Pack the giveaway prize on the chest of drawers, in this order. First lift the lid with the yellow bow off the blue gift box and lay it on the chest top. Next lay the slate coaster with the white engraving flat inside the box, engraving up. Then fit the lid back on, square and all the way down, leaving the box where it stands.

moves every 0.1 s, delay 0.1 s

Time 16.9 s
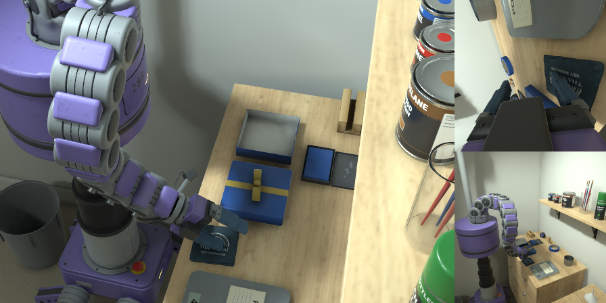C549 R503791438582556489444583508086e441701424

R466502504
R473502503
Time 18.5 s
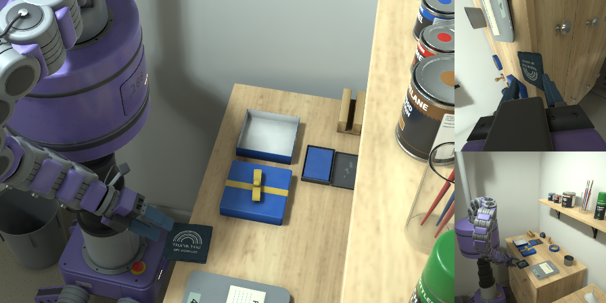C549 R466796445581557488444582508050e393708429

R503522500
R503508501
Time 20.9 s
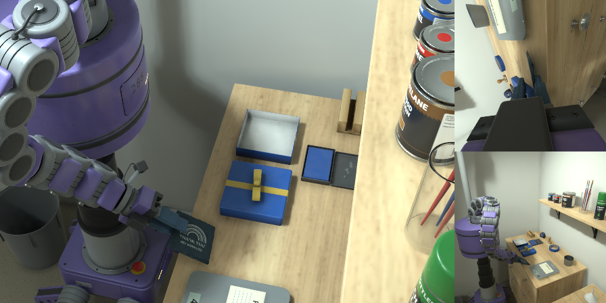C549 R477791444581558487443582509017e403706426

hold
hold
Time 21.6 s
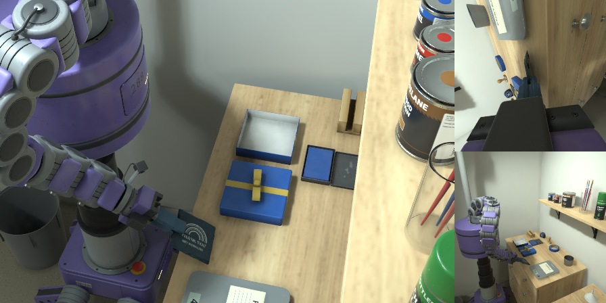C549 R477791444581557487443582509004e403707426

R505487500
R512476500
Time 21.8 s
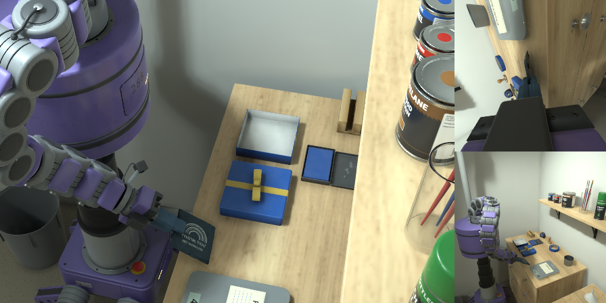C549 R477790444581558488443582509004e403706426

R524469504
R534469510500500500500e517484504
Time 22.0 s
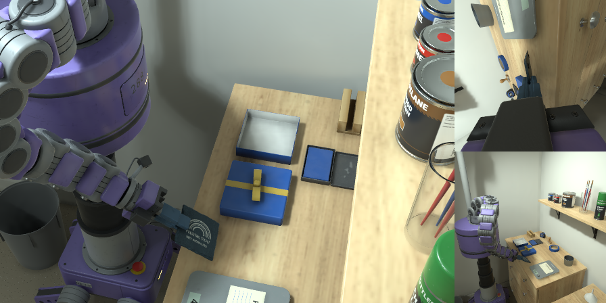C549 R481785443580558487443581509004e402702427

R542478514e535490501
R547487519500500500500e556495496
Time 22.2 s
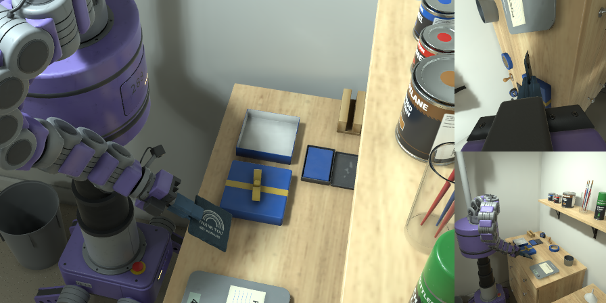C549 R489778446580559487442581509004e405699428

R547493521500501501500e567496497
R546493523500501501500
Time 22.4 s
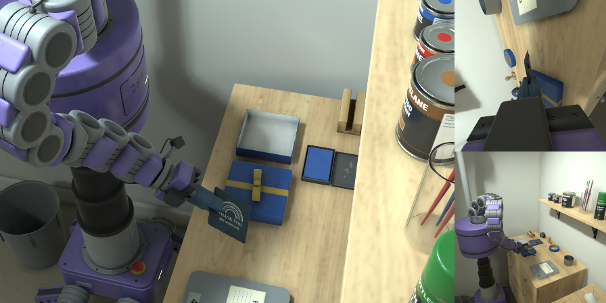C549 R500777450579559487441580510004e417697428

R544493526500501501500
R542493530500501501500e571491515
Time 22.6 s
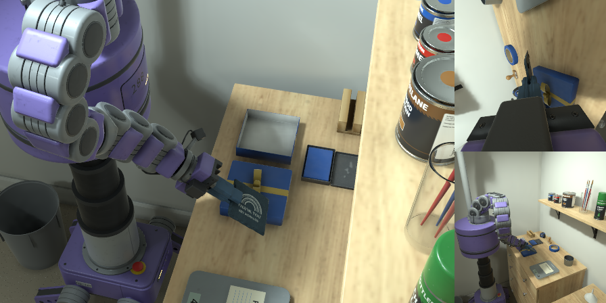C549 R510776455578561487440580510004e432696429

R538494534500501501500e570491520
R534495539500501502500e565491529
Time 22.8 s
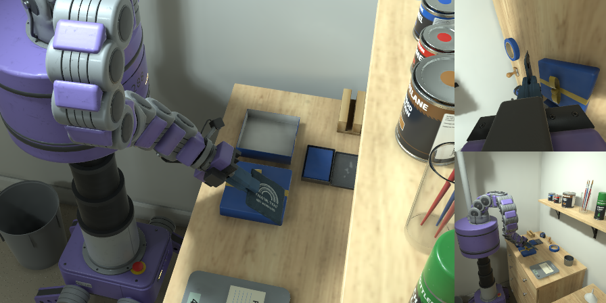C549 R519775462577562487439579511004e447694432

R528497545500501502500e562494537
R522500548500501502500e554497542
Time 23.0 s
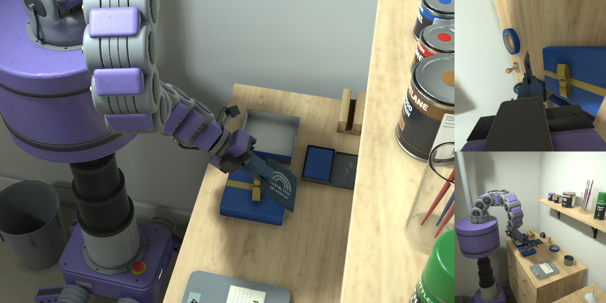C549 R526774470576564486437577512004e462692438

R514503550500501502500e551499547
R509504552500501502500e550498553
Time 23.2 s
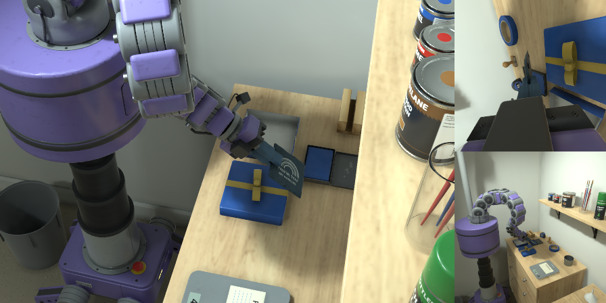C549 R531775481575565486436576513004e474691448

R503504553500501503500e544498558
R498503552501501503500e542496562
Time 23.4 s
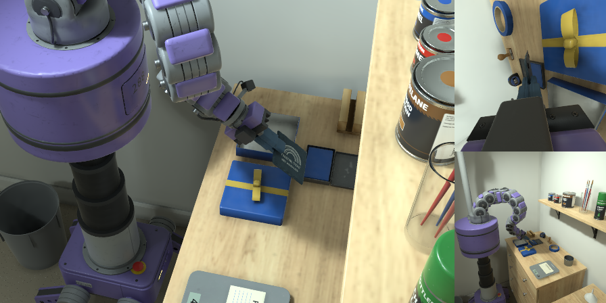C549 R532776492573567486435574513004e484690459

R495501543501501502500e545490566
R496499530e544485568
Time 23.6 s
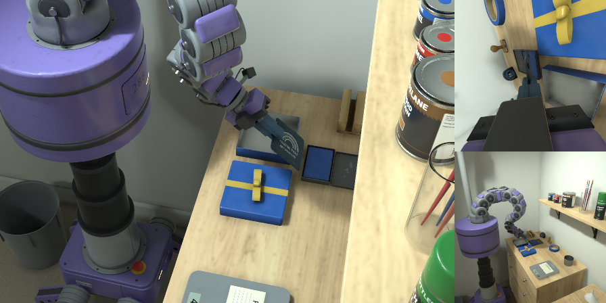C549 R531777503571569486433573514004e493689472

R497497524e532486562
R496496522500501500500e516492549
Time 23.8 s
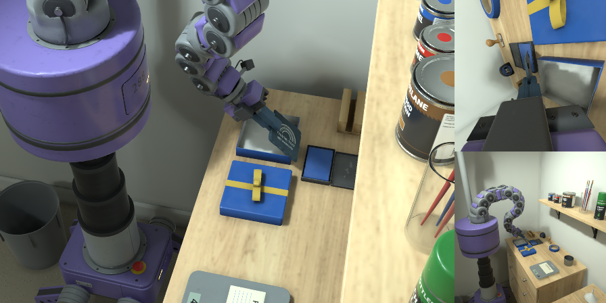C549 R531777509571569486432572514004e503686487

R494501524500501501500e506496538
R493507526500501502500
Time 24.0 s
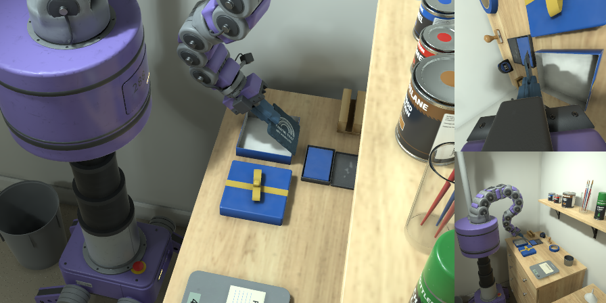C549 R530777514570570485432572515004e506684498

R493508520
R496504509
